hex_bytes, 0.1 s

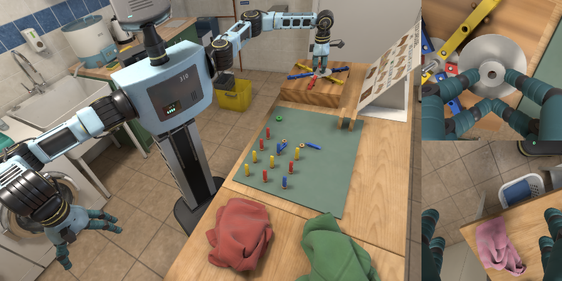R -409 518 247, 0 100 0, 81 0 59, 112, tips 19 -66 131, 19 66 131, -19 66 131, -19 -66 131. L 408 610 1041, 0 100 -1, -26 -1 -97, 22, tips 18 19 130, 19 -19 130, -19 -5 126, -19 5 125. Base. Camera 776, -13 68 72, 98 19 0

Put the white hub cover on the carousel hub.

8048047FD8008008000008008008008008008008008008008008008007FA7B184A7FD8017C8EF380080D80080080080080080080080080D800800800800
